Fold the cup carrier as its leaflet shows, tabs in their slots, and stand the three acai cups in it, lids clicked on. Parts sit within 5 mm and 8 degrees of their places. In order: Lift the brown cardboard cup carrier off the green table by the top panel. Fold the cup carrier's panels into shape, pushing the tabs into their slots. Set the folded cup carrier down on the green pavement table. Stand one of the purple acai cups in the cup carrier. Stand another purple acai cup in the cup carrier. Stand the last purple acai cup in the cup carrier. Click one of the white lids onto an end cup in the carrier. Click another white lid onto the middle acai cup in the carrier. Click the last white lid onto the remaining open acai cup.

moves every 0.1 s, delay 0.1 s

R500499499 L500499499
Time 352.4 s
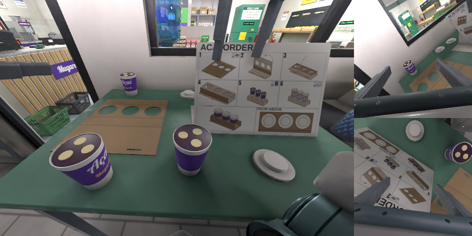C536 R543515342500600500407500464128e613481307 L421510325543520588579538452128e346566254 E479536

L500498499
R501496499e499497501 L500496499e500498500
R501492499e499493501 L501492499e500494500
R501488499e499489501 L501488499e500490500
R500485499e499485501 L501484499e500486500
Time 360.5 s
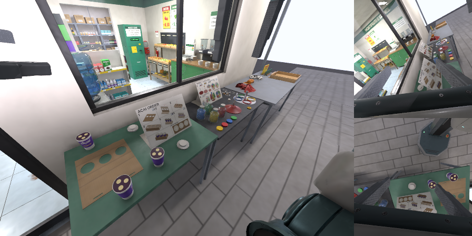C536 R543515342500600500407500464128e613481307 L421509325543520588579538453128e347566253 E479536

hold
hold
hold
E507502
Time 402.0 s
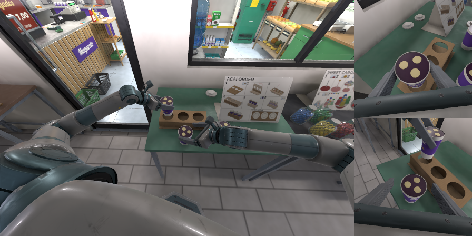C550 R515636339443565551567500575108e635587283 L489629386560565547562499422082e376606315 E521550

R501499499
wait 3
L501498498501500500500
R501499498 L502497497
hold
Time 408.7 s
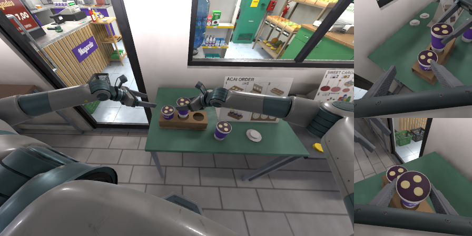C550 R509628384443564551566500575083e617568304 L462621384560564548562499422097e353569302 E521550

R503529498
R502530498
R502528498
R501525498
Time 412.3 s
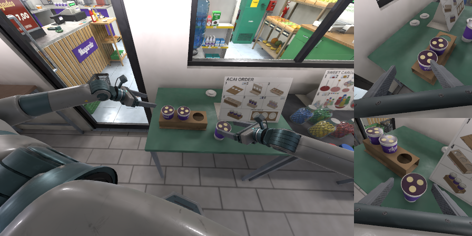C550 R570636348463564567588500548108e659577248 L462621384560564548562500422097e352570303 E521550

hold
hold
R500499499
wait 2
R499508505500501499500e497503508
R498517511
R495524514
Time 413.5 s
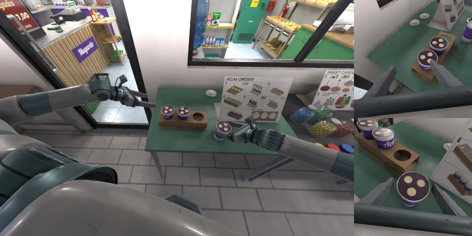C550 R568647354464565568588500547108e655583253 L462621384560564548562499422097e352570303 E521550

hold
R500501499
R500500499500500500469
hold
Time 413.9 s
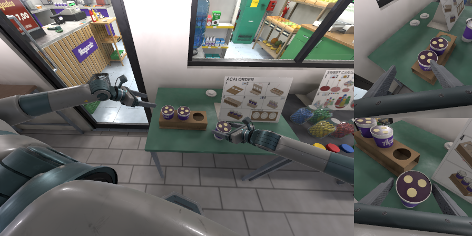C550 R568649355464564568588499547103e653586255 L462621384560564548562500422097e352569303 E521550

hold
hold
hold
R500499498500500500493
R500499498500500500504
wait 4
R499484499500497500500e503483506
R497469501500495500500e506468510
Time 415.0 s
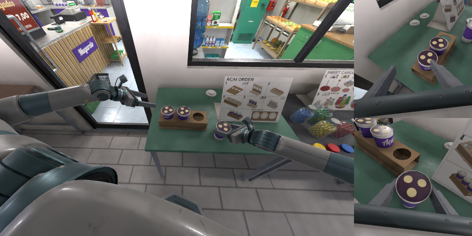C550 R567649355464564568588500547083e653586254 L462621384560564548562500422097e352569303 E521550

R489457509500492500500
R479455516500490500500
R468458526500489500500
R460463534501489500500e479464550
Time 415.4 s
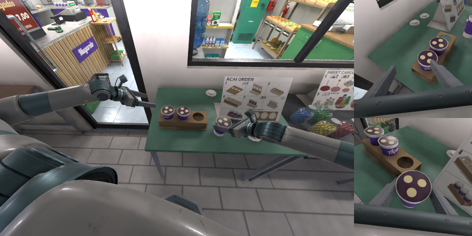C550 R564638358459565564584500554083e654574261 L462621384560564548562500422097e352569303 E521550

R455473538501488500500e471467555
R453482540501488500500e465470556
R456493538500489500500e462478552
R460501534500491500500e462484546
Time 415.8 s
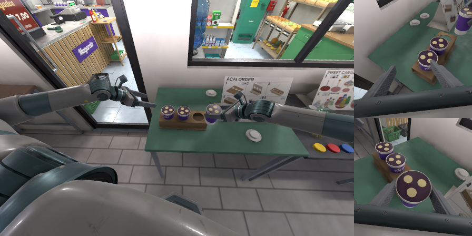C550 R548628371449564557575500567083e645562279 L462621384560564548562500422097e352569302 E521550

R469504527501493500500e467490536
R478504519501495500500
R489501510
hold
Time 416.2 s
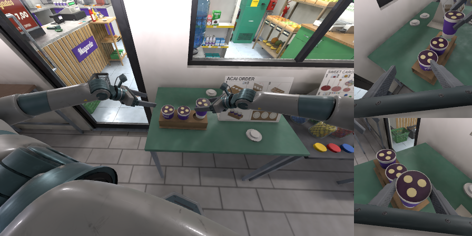C550 R536628382444565552568500574083e633556292 L462620384560564548562499422097e352569302 E521550

R500498499
hold
hold
hold
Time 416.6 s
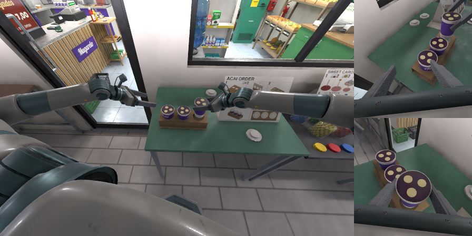C550 R534629383443564551567500574083e632556294 L462620384560564548562500422097e352569302 E521550

hold
R500498497
hold
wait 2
R501509497
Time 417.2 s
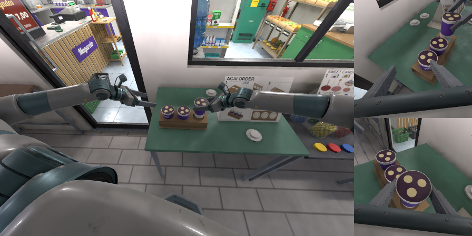C550 R534629383443564551567500574083e632556294 L462620384560564548562500422097e352569302 E521550

R501520496
R501529496
R501530498e494522502
R501528498e493518503
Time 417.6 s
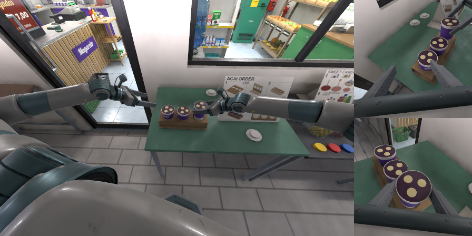C550 R535636383443564551567500574083e631562294 L462620384560564548562499422097e352569302 E521550

R500525498
R501521498
R500516498
R501508498
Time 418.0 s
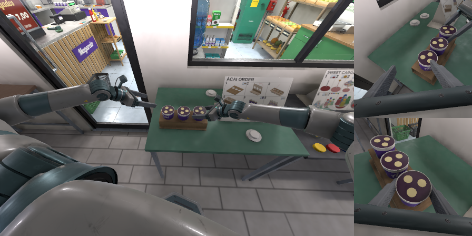C550 R535647383443564551567500574083e630569294 L462621384560564548562499422097e352569302 E521550

hold
hold
E498500
E481500
E452500
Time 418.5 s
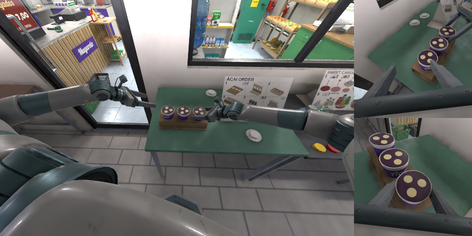C550 R534648383443564551567500574083e629571294 L462621384560564548562499422097e352569302 E521550

E421500
E403500
E404500
E426500
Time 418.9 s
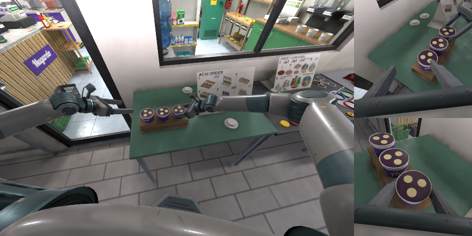C550 R492648386431564534544500590083e608571326 L422621367545564562581499442097e339569258 E505550

hold
R502499498
hold
hold
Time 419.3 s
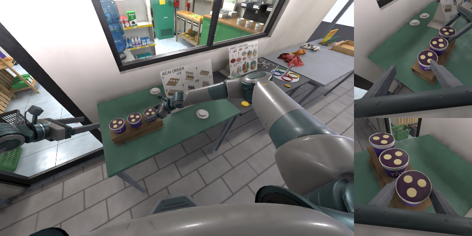C550 R454648379425564516520500598083e581571350 L391621343528564572593499464097e338569217 E491550

hold
hold
hold
R501498499
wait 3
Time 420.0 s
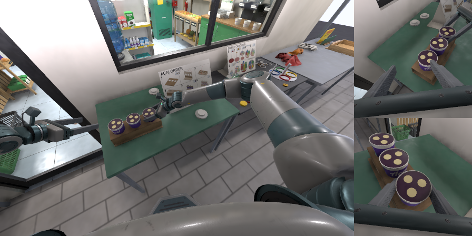C550 R453648378425564515520500598083e580571350 L390621342527564572594500465097e338569216 E490550

R502500498500500500514
R503498498
R509488497
R516475496
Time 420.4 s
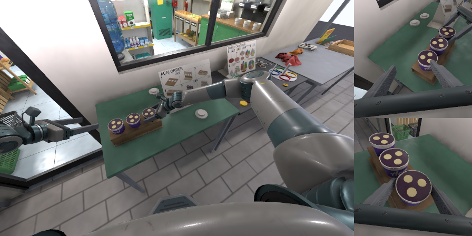C550 R453648378425564515520500598097e580571350 L390621342527564572594499465097e338569216 E490550

R523460494e524469499
R529453493
R537454495500501500500
R545462497500504500500
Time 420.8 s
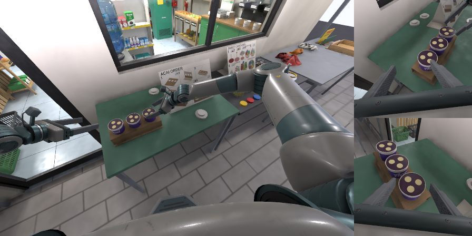C550 R462635377425564516520500598097e588563350 L390621342528564572594499465097e338569216 E490550

R554479501500507500500e547488483
R559494505499510500500
R562506508499511500500
R562510510500512500481e548511473
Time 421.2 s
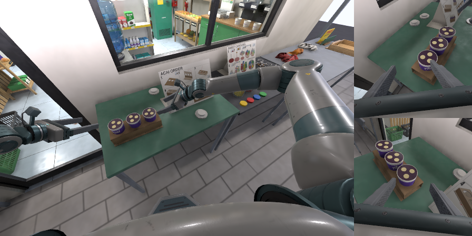C550 R481627378427564523529500596097e606557344 L390621342528564572594499465097e337569216 E490550

R562511510500512500500
R563511509500512500500
R563511510500512500500
R563511510500512500500e539508467
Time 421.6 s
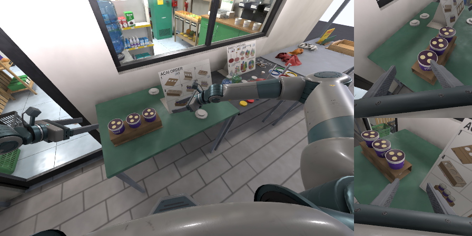C550 R503632382431565533543500590078e623562333 L390621342528564572594499465097e337569216 E490550

R563511510500512500500e535503468
R563510510500512500500e533503467
R563511509500513500500e531502467
R563512509500513500500
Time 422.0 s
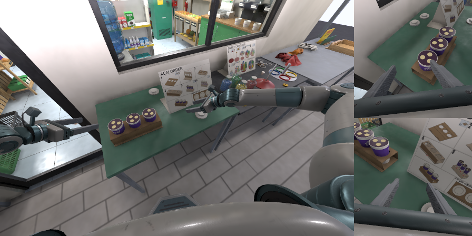C550 R525636387437565543557500582078e637564321 L390621342527564572594500465097e337569216 E490550

R561514511500514500500
R557518513500514500500
R542526515500514500500
R525533516501512500500
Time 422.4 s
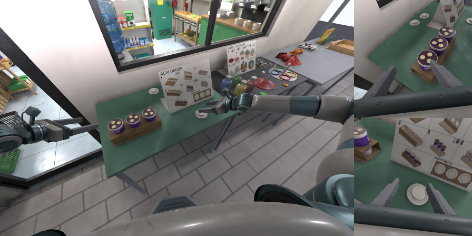C550 R547642391445564553570500572078e646566309 L390621342527564572594500465097e337569216 E490550

R508532514501509500500
R500525511501506500500e490520507
R497514506500504500500e492511507
hold
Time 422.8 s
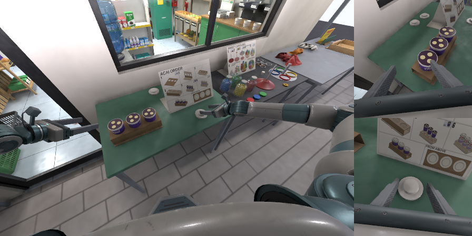C550 R550653396451564559577500564078e645575308 L390621342527564572594500465097e337570216 E490550

hold
hold
hold
hold
hold
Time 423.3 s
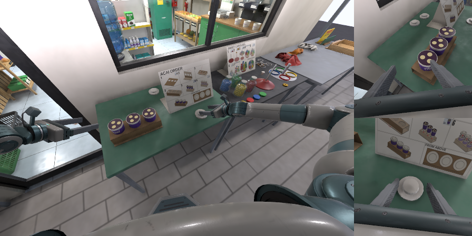C550 R550654396452564559578500563078e644576309 L390621342527564572594500465097e337570216 E490550

hold
R499499500
hold
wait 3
R495508503
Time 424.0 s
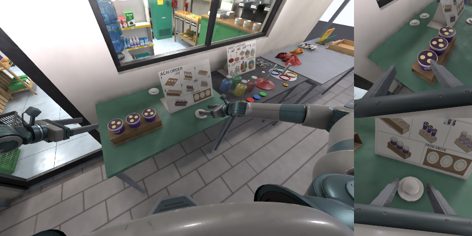C550 R549654397452564559578500563078e644576310 L390621342527564572594500465097e337570216 E490550

R490517506501500500500
R488523508
R491522508e487523506
R495513505e491516503
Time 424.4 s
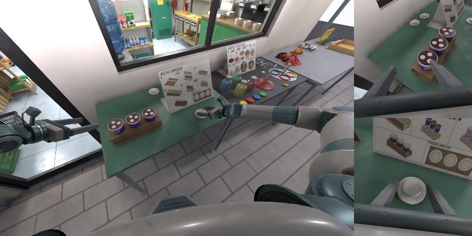C550 R546660399452564560578500563078e641580312 L390621342527564572594500465097e337570216 E490550

Re496508501
R501500499
R501500499500500500468
hold
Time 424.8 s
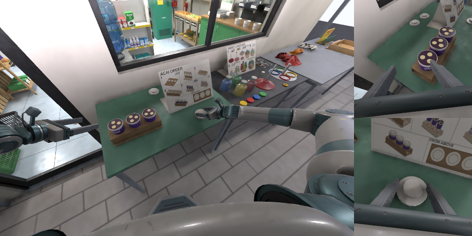C550 R545662400452564560578500563078e639584312 L390621342527564572594500465097e337569216 E490550

hold
hold
hold
hold
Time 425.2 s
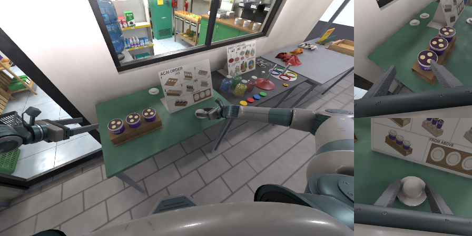C550 R545662400452564560578500563056e639584312 L390621342527564572594500465097e337570216 E490550

hold
hold
hold
hold
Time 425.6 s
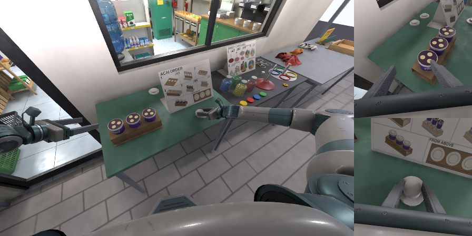C550 R545662400452564560578500563049e639584312 L390621342527564572594500465097e337570216 E490550

hold
R500485499500499500497
R497472497500497500500
R486464493500495500500
R472466487500494500500
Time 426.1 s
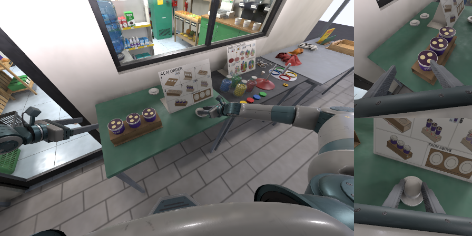C550 R545657400450564559576500565048e640581312 L390621342527564572594500465097e337570216 E490550

R459471483500494500500
R450476479500493500500e484499518
R445479477500493500500e479501522
R444480477500493500500e477502523
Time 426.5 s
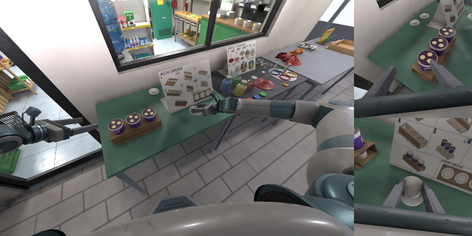C550 R530647394446564555571500570048e638578316 L390621342527564572594500465097e337570216 E490550

R445480477500493500500e474504524
R445480477500493500500e471504525
R445480476500493500500e468503526
R445480476500493500500e466503526
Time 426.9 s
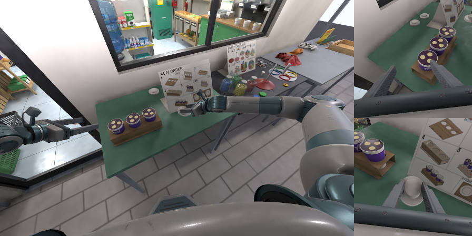C550 R510640386442564550565500576048e629579325 L390621342527564572594500465097e337570216 E490550

R445480477500493500500e464502526
R445480476500493501500e461503525
R446480477500494501500e460500525
R448481477500494500500e459499524
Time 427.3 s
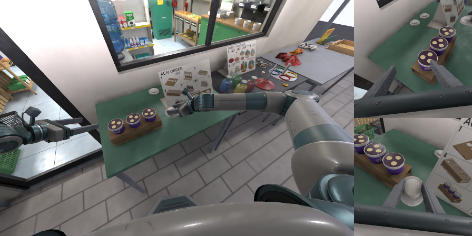C550 R489633377438564545558500582048e617580334 L390621342527564572594500465097e337569216 E490550

R455483480500494500500e462499520
R464486484500495500500e468497516
R475490488e477498511
R484493492500498501500
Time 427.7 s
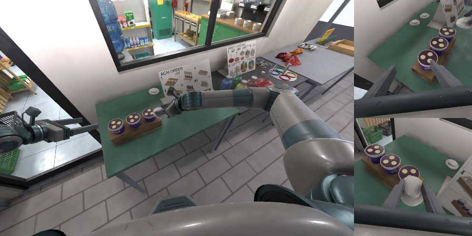C550 R474627371435565540552499585048e604580341 L390621342527564572594499465097e338569216 E490550

R492496495
hold
hold
hold
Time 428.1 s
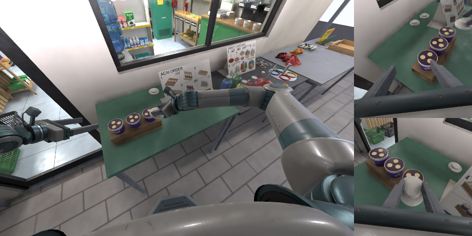C550 R470626369434564539551500586048e600579343 L390621342527564572594499465097e338569216 E490550

hold
hold
R502499499
hold
R502499499
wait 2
R490501506
R478503514
R468504519
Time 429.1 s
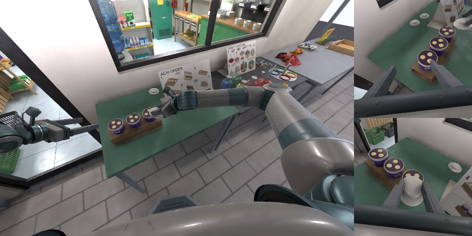C550 R468627371434564539551500586048e599580343 L390621342527564572594500465097e337569216 E490550

R467505520e464501511
R473507516e470502508
R482510511e479503505
R491512505501500500500e488507501
